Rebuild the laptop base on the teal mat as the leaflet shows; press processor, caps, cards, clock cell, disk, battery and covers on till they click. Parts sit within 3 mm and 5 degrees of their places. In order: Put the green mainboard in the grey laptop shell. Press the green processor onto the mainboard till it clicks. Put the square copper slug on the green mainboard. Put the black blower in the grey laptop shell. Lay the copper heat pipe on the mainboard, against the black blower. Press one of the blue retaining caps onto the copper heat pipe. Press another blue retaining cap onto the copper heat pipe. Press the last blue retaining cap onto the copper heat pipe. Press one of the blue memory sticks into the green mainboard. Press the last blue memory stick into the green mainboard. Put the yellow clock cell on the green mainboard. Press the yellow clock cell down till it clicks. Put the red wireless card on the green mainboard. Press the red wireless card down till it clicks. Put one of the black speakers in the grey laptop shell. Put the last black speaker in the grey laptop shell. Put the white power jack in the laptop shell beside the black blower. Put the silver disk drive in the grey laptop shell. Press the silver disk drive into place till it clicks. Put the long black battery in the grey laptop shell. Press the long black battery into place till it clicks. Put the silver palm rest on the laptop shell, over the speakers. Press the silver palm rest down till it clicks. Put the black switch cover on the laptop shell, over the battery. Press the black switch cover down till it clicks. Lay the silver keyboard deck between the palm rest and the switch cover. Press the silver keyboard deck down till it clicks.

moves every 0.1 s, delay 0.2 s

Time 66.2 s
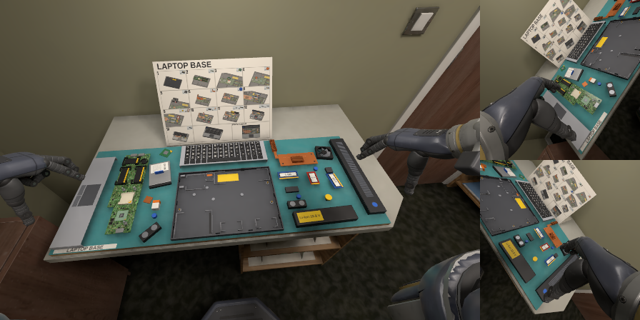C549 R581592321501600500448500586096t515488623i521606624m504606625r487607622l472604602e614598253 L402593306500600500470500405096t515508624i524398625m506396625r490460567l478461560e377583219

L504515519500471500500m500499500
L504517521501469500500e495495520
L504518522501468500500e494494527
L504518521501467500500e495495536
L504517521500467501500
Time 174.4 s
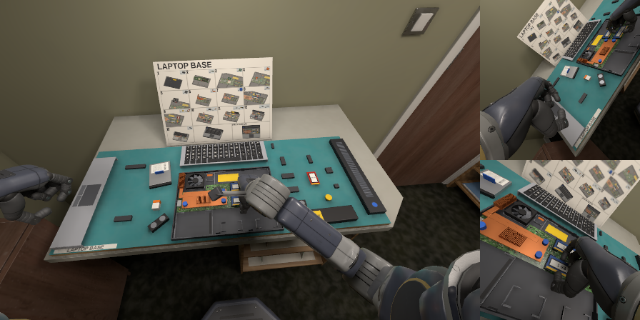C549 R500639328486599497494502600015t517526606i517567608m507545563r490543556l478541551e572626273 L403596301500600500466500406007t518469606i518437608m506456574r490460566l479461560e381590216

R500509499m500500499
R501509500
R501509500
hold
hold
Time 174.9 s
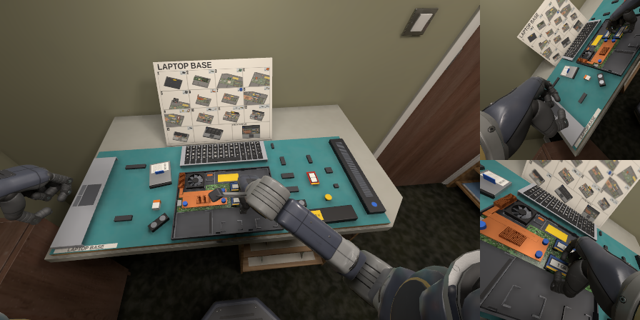C549 R500639329486599498493501600015t517526606i517567607m507545562r490543556l478541551e572626273 L403596301500600500466500406007t518469606i518437608m506456574r490460566l479461560e381590217

R500511500
R500512499
R501512499
hold
hold
R501513499
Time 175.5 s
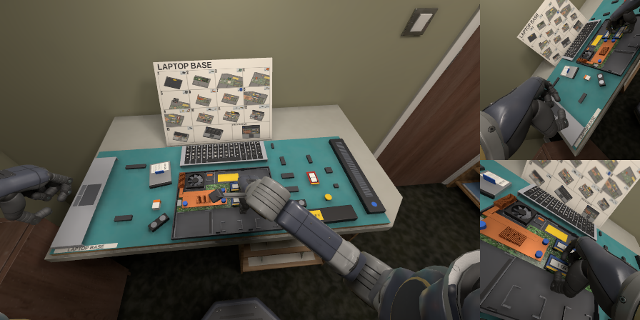C549 R500639329486599499493500600015t517526606i518567607m507545562r490543556l478541551e572627272 L403596301500600500466500406007t518469606i518437608m506456574r490460566l479461560e381590217

R500514499
hold
hold
R501514500
hold
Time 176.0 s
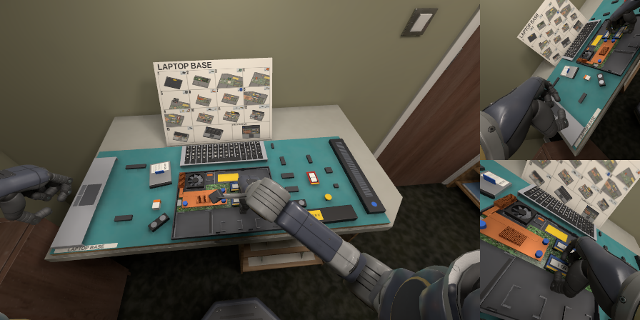C549 R500639329486599500493499600015t518526606i518567606m507545562r490543556l478541551e572627272 L403596301500600500466500406007t518469606i518437608m506456574r490460566l479461560e381590217

R500513500t500508498i501491498
R500507500t500503499i500497499e501498507
R500501500t500499500i500501500
R501500500t500498500i500502500
R501499499
R501493499
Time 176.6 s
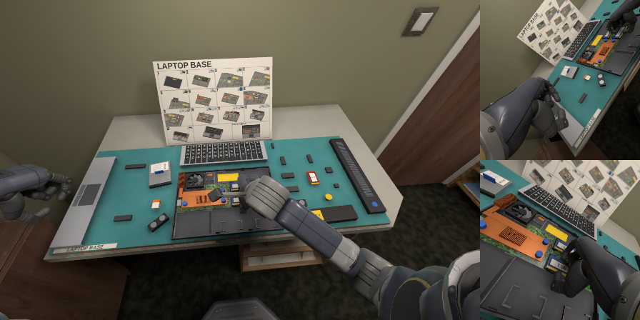C550 R500639328486599498493502600016t517525606i517567606m507545562r490543556l478541551e572626274 L404596301500600500466500406007t518469606i518437608m506456574r490460566l479461560e381590216

R502484499499499500500
R508471499500496499500t500499500i500501500m500499505r500498503l500499503
R518463500500492499500m500499506r500498506
R536473501500484498500i500501501m500500506r500499505l501498506e525491497
R552489502501477497500m500500506r500500503e536497472
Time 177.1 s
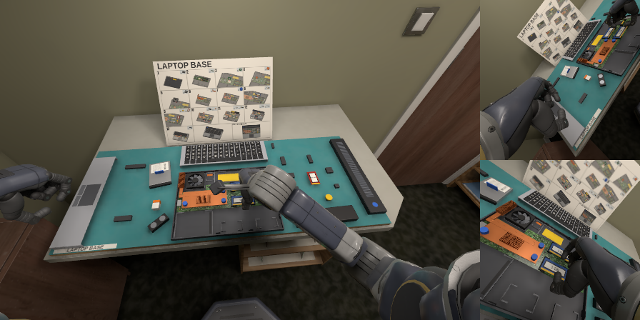C550 R504627328488599496487502599018t517524606i517569607m507544566r490541559l478541553e574622281 L404596300500600500466500406007t518469606i518437608m506456574r490460566l479461560e381590216

R560498502502473497500m500500505r500500502l500500503e536500460
R562499501502471498500m500499505r500500502l500500502e532498461
R563500502502471498500r500500502e529493468
R562500502503471497500r500500502
R562500502503471497500r500500502l501500501
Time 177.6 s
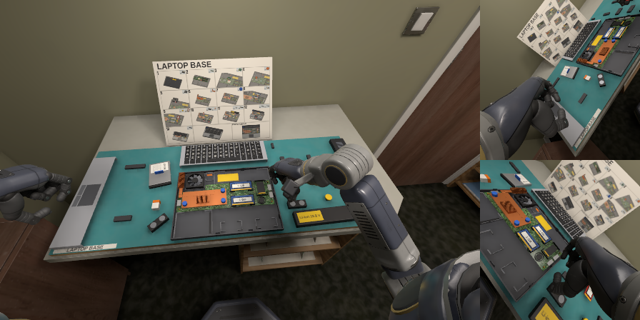C549 R535625330495600495442501582018t517523606i517570608m507544574r490541563l478539558e591620263 L403596300500600500466500406007t518469606i518437608m506456574r490460566l479461560e381590216

R561501501503471498500r500500502
R554509501503475499500
R543518501502480499500
R525521500501487499500
R509518499
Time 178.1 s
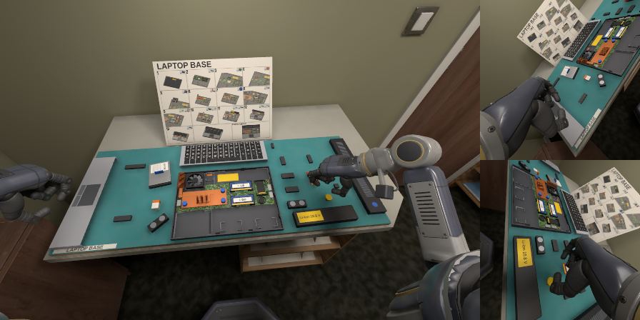C549 R565629331499600499411500546018t517523606i517570608m507543574r490541566l479539559e600614256 L403596300500600500466500406007t518469606i518437608m506456574r490460566l479461560e381590216

R501511499
hold
hold
hold
R500503499i500499500
R500506499t500503500i500496499m500500499r500500499l500500499e500500497
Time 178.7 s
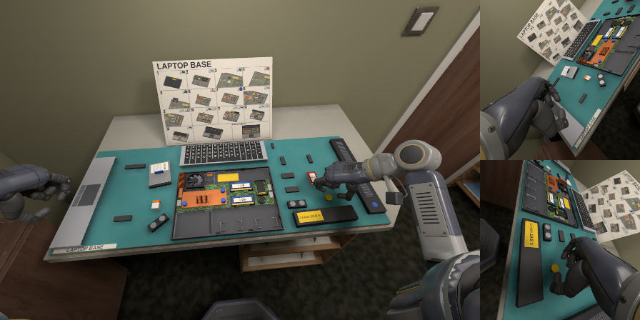C550 R568634331500600500409500542018t517523606i517570608m507543574r490541566l479539559e600615255 L403596300500600500466500406007t518469606i518437608m506456574r490460566l479461560e381590216

R500509499i500497500m499500500r500500501l500499500
R500511499i500497499r500499500
R500509499t500507498i501494498m500500497r500500498l500500498
R500505499t499500500i500499500m500500501r501500500l501500500
R500503499t500503499i501496499m500500499r500500499l501501499
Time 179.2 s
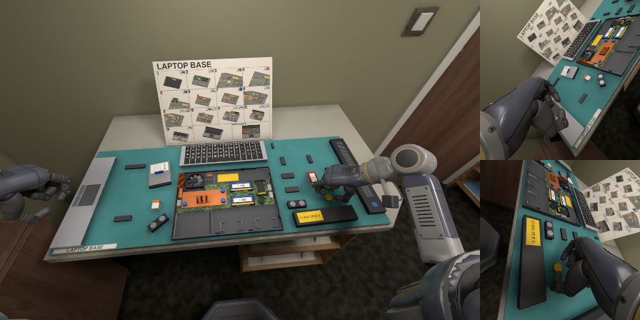C549 R567638331500600500409500542014t517526606i517567607m506543574r490540566l478539559e598616253 L403596300500600500466500406007t518469606i518437608m506456574r490460566l479461560e381590216

R500501499t500498501i499503501m500500502r500500502l500500502
Rl500500501
Rt500498501i499503501
Rt500503501i500496501
Rt500504501
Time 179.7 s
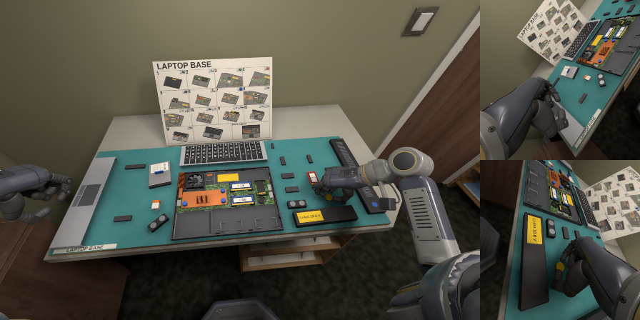C550 R567639331500600500409500542012t517528606i517566607m506543574r490540566l479539560e598617253 L403596300500600500466500406007t518469606i518437608m506456574r490460566l479461560e381590216

hold
Rt501503500i501495500
Rt500499499i500499499
Rt501501498i501497498m500500499r500500499l500500499
Rt501504497i501495497m500500497r500500497l501500497
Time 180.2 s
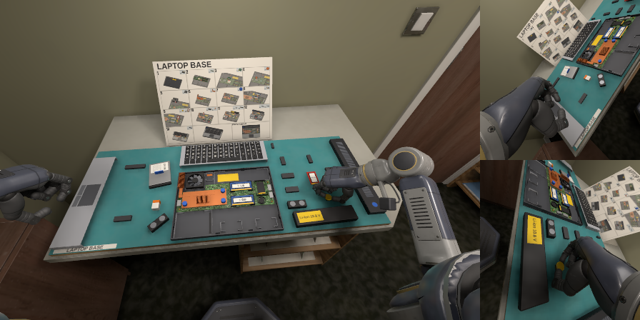C549 R567639331500600500409500542007t517530607i518562609m506543574r490540566l479539560e598617253 L403596300500600500466500406007t518469606i518437608m506456574r490460566l479461560e381590216

Rt501505498
Rt500506498i501493498m500500497r500500497
Rt500506497m500500497r500500497l501500497
Rm500500497
Rm500500497r500500497
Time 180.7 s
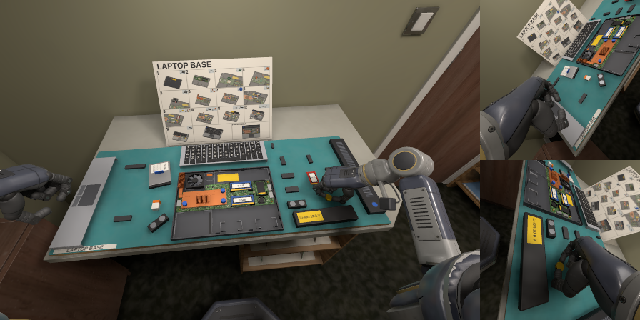C549 R567639331500600500409500542007t518530607i518562608m506543570r490540562l479539556e598617253 L403596300500600500466500406007t518469606i518437608m506456574r490460566l479461560e381590216

Ri501493497m500500497r500500497l500500498
R500499499
R500495499m500500497r500501497l500501498
R499488499
R492479499
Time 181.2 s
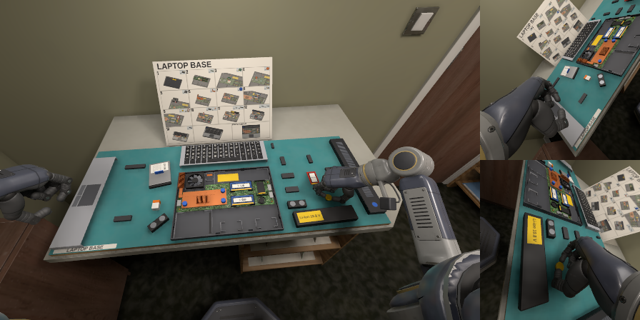C550 R567638331500600500409500542007t518531607i518562608m506543566r491540558l479539553e598616253 L403596300500600500466500406007t518469606i518437608m506456574r490460566l479461560e381590216

R481474498m500501498r499501499l500501499
R464482497
R449493497e493503513
R442498497m500501499r500501499l500501499e490505515
R441499496e488505519
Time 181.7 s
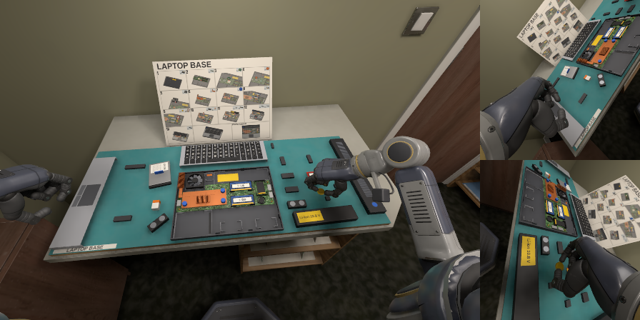C549 R552630330500600500409500542007t518531607i518562608m506544563r490541557l479541551e598615259 L403596300500600500466500406007t518469606i518437608m506456574r490460566l479461560e381590216

R442500496e487504522
R444500496e486502524
R451503496e486502521
R461507496
R478509498
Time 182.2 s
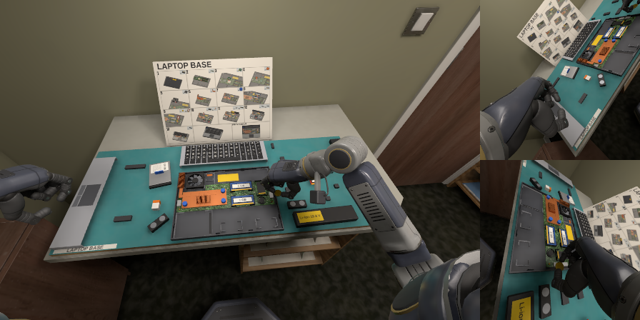C550 R522630328501600499409501542008t518531607i518562608m506545562r490542556l478542551e591617271 L403596300500600500466500406007t518469606i518437608m506456574r490460566l479461560e381590216

R492510499
R499507499
hold
hold
hold
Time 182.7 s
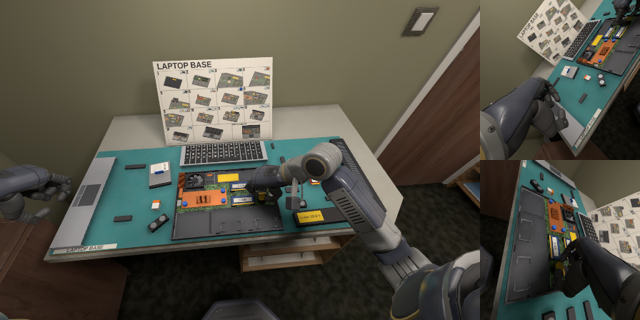C550 R516634328500600500409500542008t518531607i518562608m506545562r490542556l478542551e588619272 L403596300500600500466500406007t518469606i518437608m506456574r490460566l479461560e381590216

R501502499
R501505499
R501508500
R501509500501499500500
R501506499
R501504499
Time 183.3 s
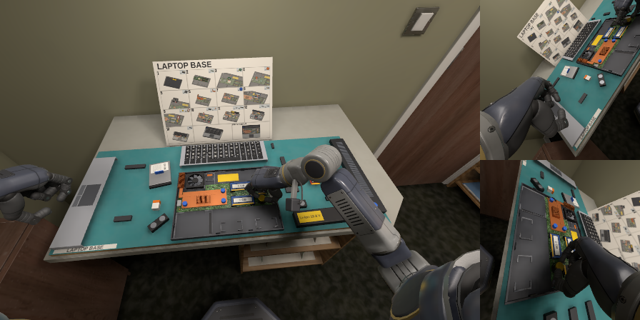C550 R516637328500600500409500542008t518531607i518562608m506545562r490542556l478542551e588620270 L403596300500600500466500406007t518469606i518437608m506456574r490460566l479461560e381590216

hold
hold
Rt500504498i501494497r500501500
R501500499t500501499i500498499
Rt500499500i500501500r500499500
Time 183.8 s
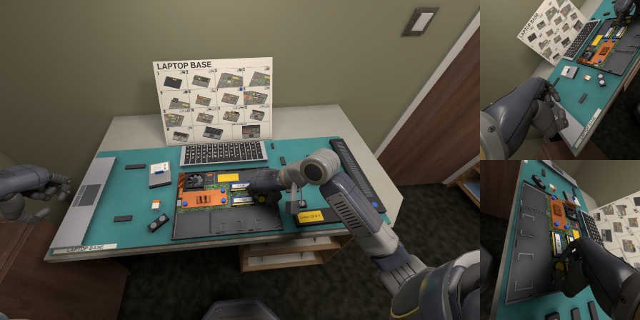C549 R516638328500600500409500541008t518531607i518562608m506545562r490542556l478542551e587620269 L403596300500600500466500406007t518469606i518437608m506456574r490460566l479461560e381590216

Rt500497500i500502500r500499500
Rt500496501i500504500
Rt500498500
Rm500499505r500500503l501498502
hold
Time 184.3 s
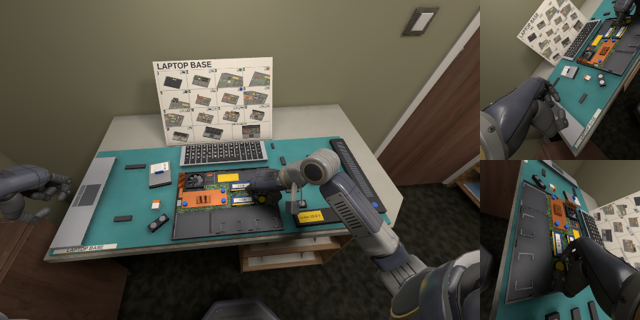C550 R516638328500600500409500541012t518527607i518564608m506545562r490542556l478542551e587620269 L403596300500600500466500406007t518469606i518437608m506456574r490460566l479461560e381590216

Ri499502500m500499505r500500503
R500498499l500500502
R500497499r500499502
R500496499m500500501
R501496499t499500500m500500503r500499503l500500502
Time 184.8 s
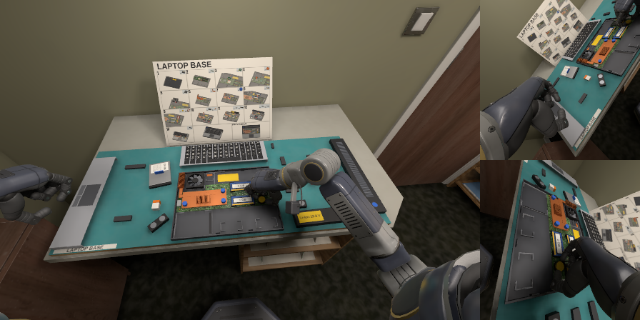C550 R516638328500600500409500541012t518528607i517566608m506544568r490542559l479540553e587620269 L403596300500600500466500406007t518469606i518437608m506456574r490460566l479461560e381590216

Ri500499500m500500504r500499504
R501499500m500500504r500500504
Rm500500503r500500502l500500502
Rm500500502r500500502
Rt500504500i500496500m500500502l500499504
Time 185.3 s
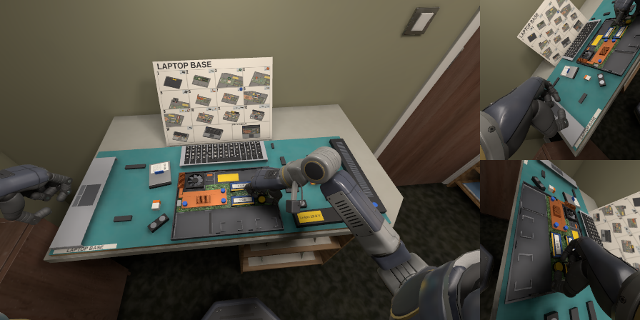C550 R516637328500600500409500541012t517527607i517566608m506544572r490540564l478540556e588620270 L403596300500600500466500406007t518469606i518437608m506456574r490460566l479461560e381590216

Rt500505500i500495500
R501500500i500495500
Ri501495500
R501500500t500502500i500495500
R501502499500501500500
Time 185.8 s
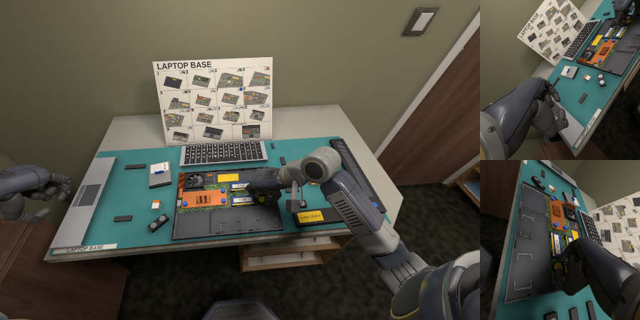C550 R516637329500600500409500541005t517532607i518561608m506544574r490540566l478539560e588620270 L403596300500600500466500406007t518469606i518437608m506456574r490460566l479461560e381590216

R501504499t500502500i500497500
R501505499t500503500
R501507499i500499500
R501508499t500499500i500499500
R501509499t501501499i501497499m500500498r500500499l501500499
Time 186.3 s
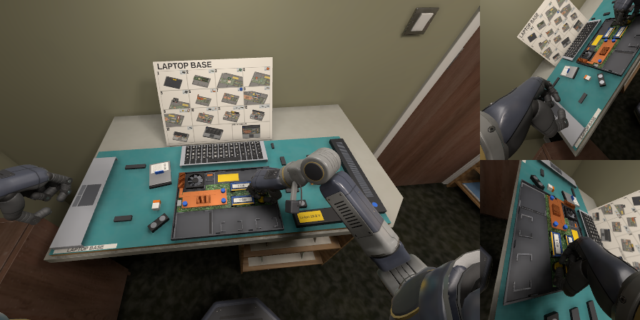C549 R516638329500600501409499542000t517536606i519557607m506544574r490540566l478539560e587621269 L403596301500600500466500406007t518469606i518437608m506456574r490460566l479461560e381590216

Rt501503498i501495498m500500497r500500497l501500497
Rt501504499i501495499m500500497
Rm500500497r500500497
Rm500500497r500500497l501501497
R502504498l501500498
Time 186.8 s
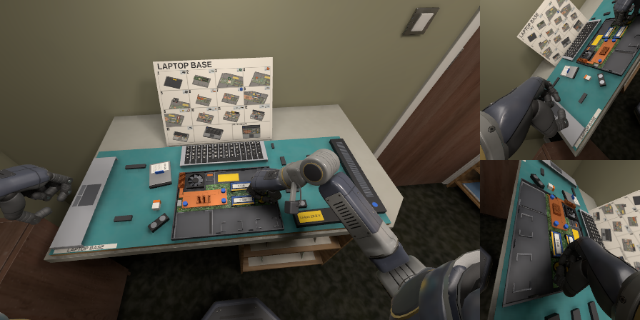C549 R516639329500600501409499542000t518538603i520553604m506544571r491540563l479539557e587621269 L404596301500600500466500406007t518469606i518437608m506456574r490460566l479461560e381590216

R502498498t500497502i499503502m500499500r500500499l500500499
R503489499499499500500t500491503i498512503m500500502r500500502l500500502
R506472501500498500500t499487502i497518503m500499504l500500504
R512461504500496500500t499487502i498515501e515479524
R528471512500491500500t500491502m500500503r500500502e519477518
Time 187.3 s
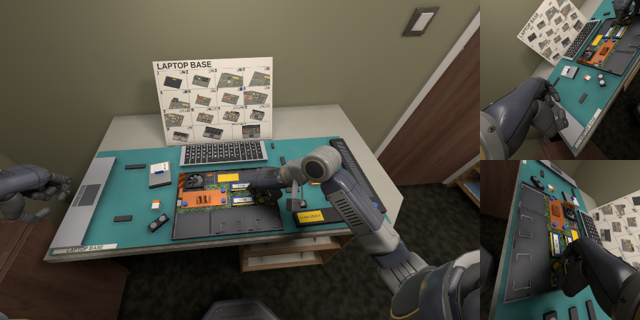C550 R517633329500600500409500541007t517531606i518563607m506543571r491540563l479539557e589618272 L403596300500600500466500406007t518469606i518437608m506456574r490460566l479461560e381590216

R545487520500485500500t500495501l500500501
R554496524500482500500r499500502
R555498525500482501500t500499499
R554499524500482500500
R552502523500482500500
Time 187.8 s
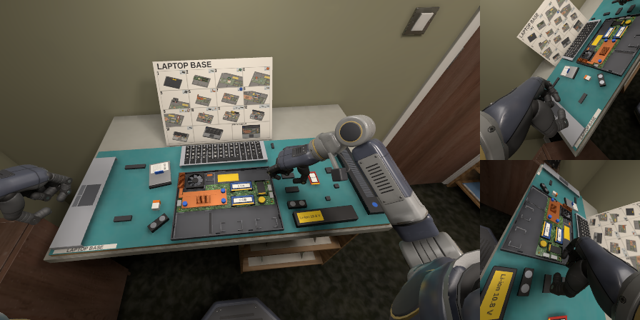C550 R539625340500600500401500515020t517522607i517571607m506543574r490540565l479539559e598607279 L403596300500600500466500406007t518469606i518437608m506456574r490460566l479461560e381590216

R544511520500485500500e508481513
R534521515500488499500r500500501
R519523508500493499500
R506518502
R501510499
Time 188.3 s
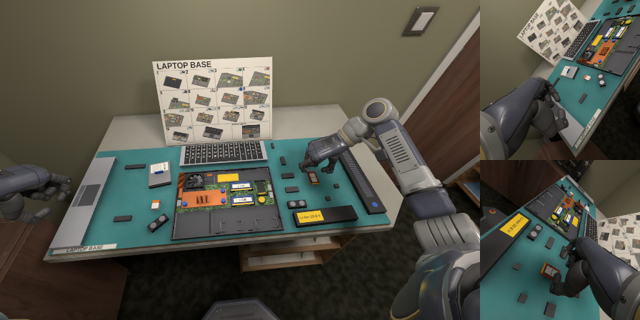C550 R560632349499600499400499491020t517522606i517571607m506543574r490540566l479539559e601600284 L403596300500600500466500406007t518469606i518437608m506456574r490460566l479461560e381590215

hold
hold
hold
R499502499
R499505499
R499509499501500500500
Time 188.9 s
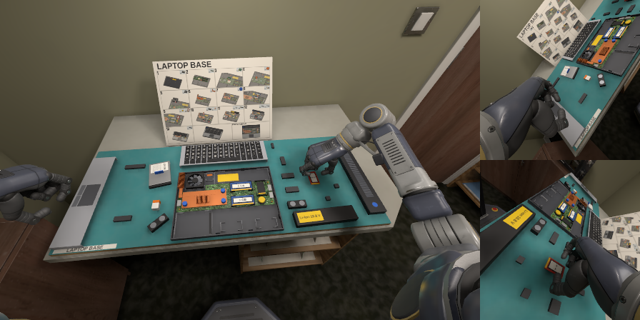C550 R560635349500600500400500491020t517522606i517571607m506543574r490540566l479539559e600601283 L403596300500600500466500406007t518469606i518437608m506456574r490460566l479461560e381590216

R499511499
R500508499
R501505499
hold
hold
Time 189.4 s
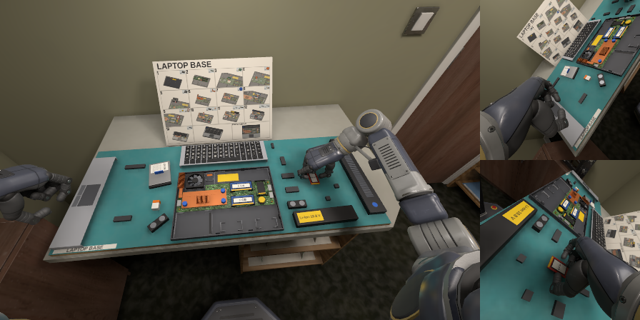C550 R560639349500600500400500491020t517522606i517571607m506543574r490540566l479539559e599603282 L403596300500600500466500406007t518469606i518437608m506456574r490460566l479461560e381590216

hold
Rt500505500i500496500
R500500499
Ri500496500
Rt500502500i500496500
Rt500498500i500499500
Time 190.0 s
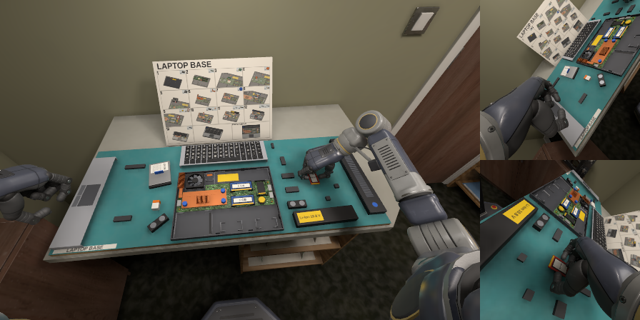C550 R560640349500600500400500491014t517526606i517568607m506543574r490540566l479539559e599603282 L403596300500600500466500406007t518469606i518437608m506456574r490460566l479461560e381590216

Rt500500499i501498499m500500499r500501499l500500499
Rt500502499i501497499m500500497r500500497l500500498
Rt500502499l501500497
Rt500504499i500496499m500500497r500500497
Rt500504499i500495499m500500497r500500497l501501498
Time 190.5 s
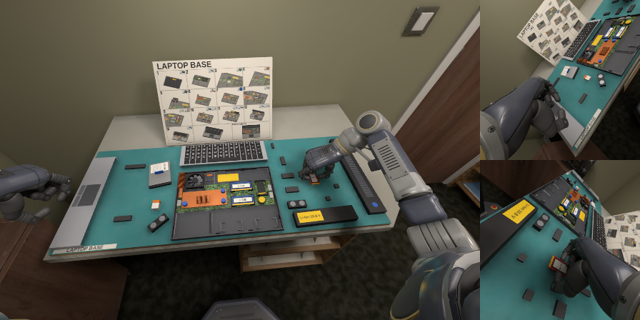C550 R560640349500600500400500491014t517526606i518567607m506543572r490540564l479539558e599603282 L403596300500600500466500406007t518469606i518437608m506456574r490460566l479461560e381590216

Rt500505498i500494498m500500497r500500497l500500498
Ri501493498m500500497r500500497l500500498
R500500499t500506498m500500497r500500497l500500498
R500497499
R500493499m500500497r500501498l500501498
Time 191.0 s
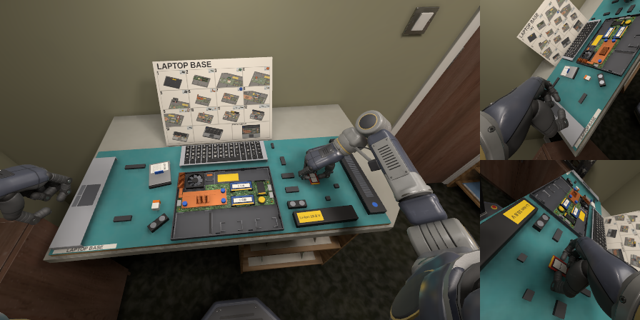C550 R560640349500600500400500491014t517526607i517567608m506543567r490540560l479540554e599603282 L403596300500600500466500406007t518469606i518437608m506456574r490460566l479461560e381590216

R497485498
R491476497
R479476495i501493497m500501498r500501499l500501499e501494506
R463486491e495500506
R452495488e489506506
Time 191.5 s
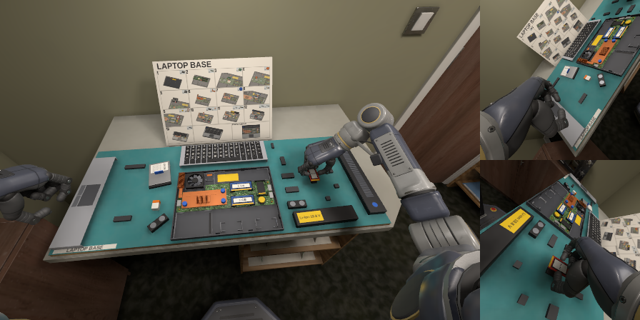C550 R555631348500600501400500491014t517526607i517566608m507543564r490541558l478541552e600601284 L403596300500600500466500406007t518469606i518437608m506456574r490460566l479461560e381590216

R449498487t501506497m500501500r500501499l500501499e487508507
R449499487e486507509
R449500488
R454502489r499501499
R462506490
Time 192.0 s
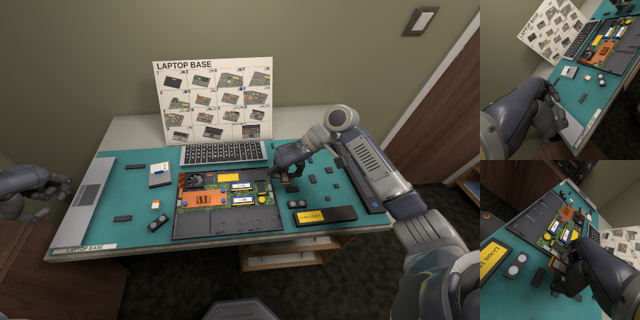C550 R528630342500600500400500491015t518526607i517567608m506545563r490542556l478542551e593604288 L403596300500600500466500406007t518469606i518437608m506456574r490460566l479461560e381590216

R475508493
R488510496
R497508498
R501504499
hold
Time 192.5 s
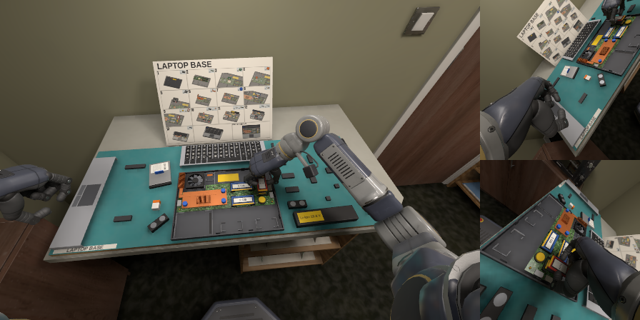C550 R516634339500600500400500491015t518526607i517567608m506545563r489543556l478542551e588608290 L404596300500600500466500406007t518469606i518437608m506456574r490460566l479461560e381590216

hold
hold
R500501499499499500500
R501504499498498500500
R501506500497498500500
R501507500497499500500
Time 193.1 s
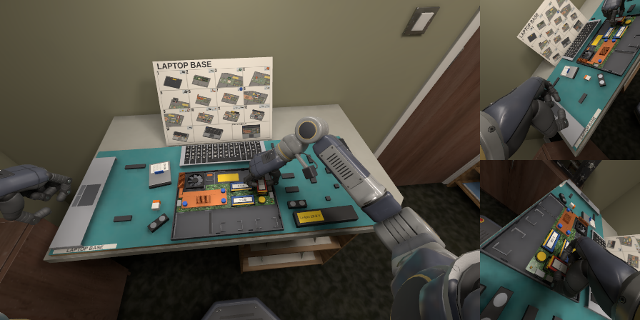C550 R516635339500600499401500489015t518526607i517567608m506545563r489543556l478542551e588608290 L403596300500600500466500406007t518469606i518437608m506456574r490460566l479461560e381590216

R501505499498499500500
R501503499
R500501499
hold
hold
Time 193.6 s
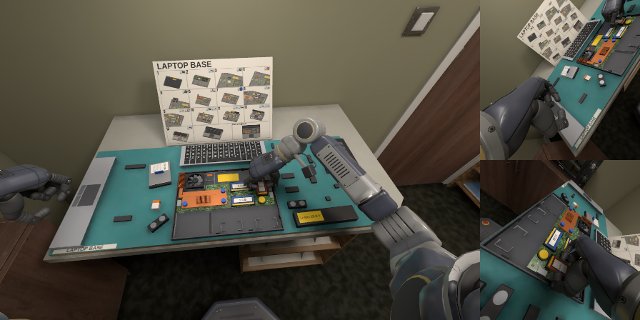C550 R516638339500600496401500488015t518526607i517567608m506545563r489543556l478542551e587608290 L403596300500600500466500406007t518469606i518437608m506456574r490460566l479461560e381590216

hold
Rt500503499i501496499
R501499499t499500500i500499500
Rt500498500i500502500
Rt500497501i500503500
Rt500497500i499504500m500500501r500500501
Rm500499505r501498503l500500503
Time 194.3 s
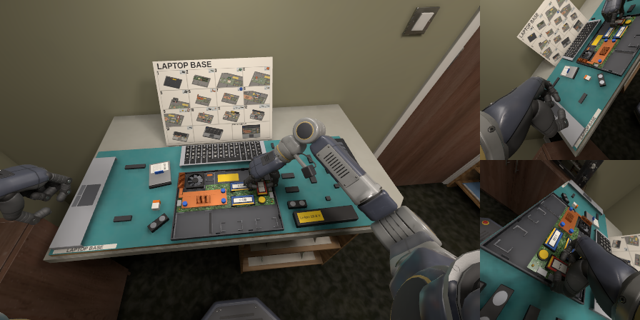C550 R516638339500600496401500488017t518524607i517568608m506545563r489543556l478542551e587608290 L403596300500600500466500406007t518469606i518437608m506456574r490460566l479461560e381590216

Rm500498507r500498506l500499504
Rt499500499m500498508r500499504l501497506
R501498499502500500500m500500506r500500503l501498503
R501496498504500500500r500500502
R500496498504500500500m500501502r500500502l500500502e504498498
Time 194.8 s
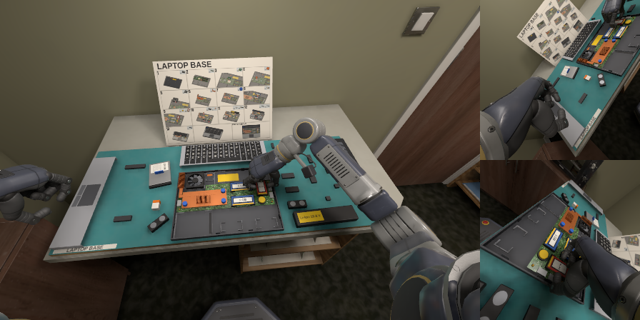C550 R516637339500600497401500488019t517523606i517571608m506543572r490541561l478540556e587608290 L403596300500600500466500406007t518469606i518437608m506456574r490460566l479461560e381590216

Rr500500502
Rr500500502
Rr500500502l501500501
R501499499r500500502l501500501
hold
Rl500499501
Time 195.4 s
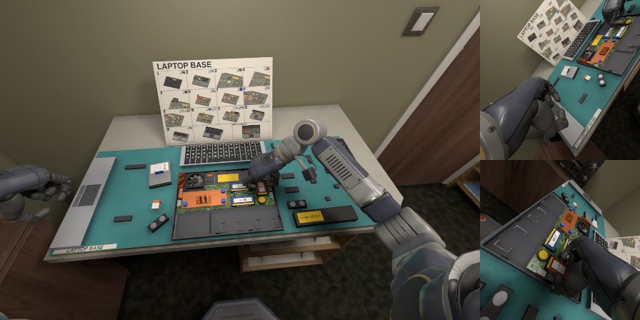C550 R516637339500600500401500488019t517523606i517571608m506544574r490541565l479539559e588608290 L403596300500600500466500406007t518469606i518437608m506456574r490460566l479461560e381590216

hold
R502500499
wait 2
R500499499
Rt501504500i501495499
R500500500t501510500
Ri501495499
R500500500t500502500i500495500
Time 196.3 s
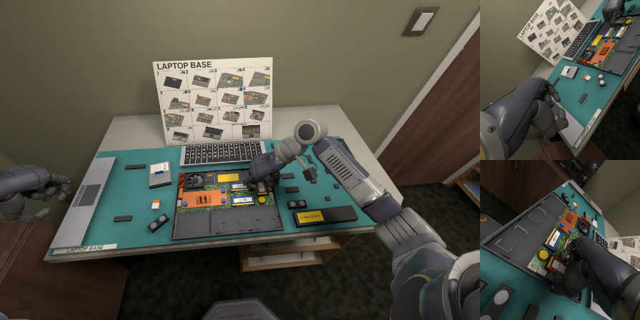C550 R516637339500600500401500488016t517525606i517568608m506544574r490541566l478539560e588608289 L403596300500600500466500406007t518469606i518437608m506456574r490460566l479461560e381590216

R500500500
R500502500t500498500i500496500
R501503500t500501500i500498500
R501504499t500503500
R501505499t500500499i500499500
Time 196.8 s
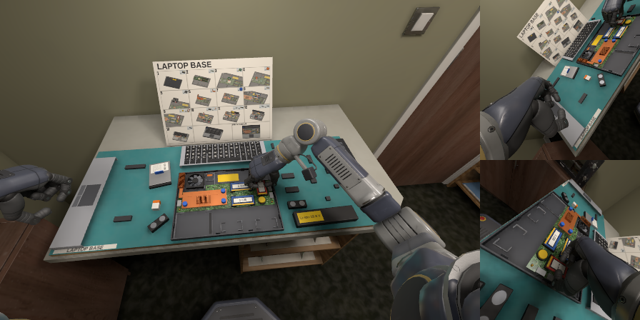C550 R516638340500600500401500488008t517529606i518562608m507544574r490541566l478539560e588608290 L403596300500600500466500406007t518469606i518437608m506456574r490460566l479461560e381590216

R501506499t500502499i500496499m500500499r500500499l501501498
R501506499t501505498i501494498m500500497r500500497
R501506499500500500500l501500497
Rm500500497r500500497l501500497
Rt500502500m500500497r500500497
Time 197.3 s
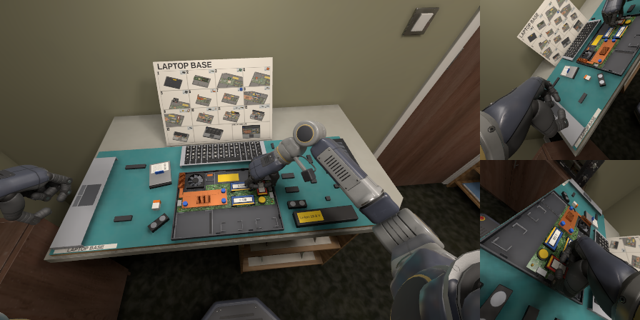C549 R516639340500600500401500488003t518533604i519558605m507544572r490541564l479540558e588609289 L404596300500600500466500406007t518469606i518437608m506456574r490460566l479461560e381590216

Rt500501501i500499501m500500497l500500498
R503503499t500499502i500500502m500500497r500500497l500500498 L502500499500499500500t499504500i499496500
R503497499i500501502m500500497l500500498 L506502500500496500500t499506500i499494500
R503487499i500502502r500501499l500501499 L512506502500492500500e504511506
R504469498500501500500t499497502i499503502m500499507r500500506l500500505 L520513504500484500500e507519511
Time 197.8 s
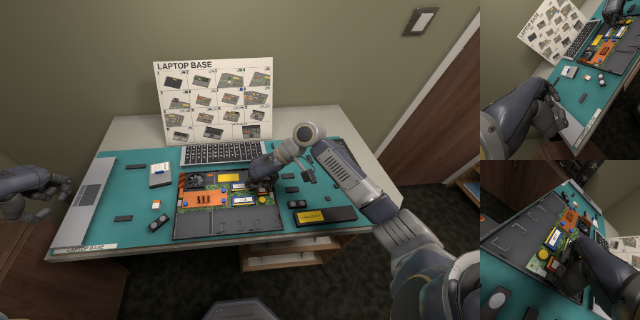C549 R516639340500600500401500488000t518536604i519558605m507544567r490540560l479539554e588608290 L404597300500600500467500405010t517471606i518435608m506456574r490460566l479461560e382591216

R509455496500504500500i499503501 L528520506500476500500e506518512
R516462493500508500500m500500506 L526518505500477501500
R513483494500507500500r500500502l500500502 L514508502501488501500
Rm499501501
hold
